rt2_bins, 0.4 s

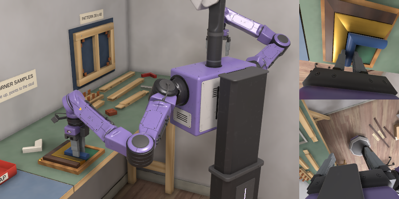R 370 -356 282, 0 0 -100, -90 -43 0, 94. L 223 545 44, 0 0 -100, 48 -88 0, 25. Base. Camera -996 1087 761, 75 -55 -36, -59 -81 0

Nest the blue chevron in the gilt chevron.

0 128 128 128 128 128 128 0 129 128 126 141 135 129 217 128 128 128
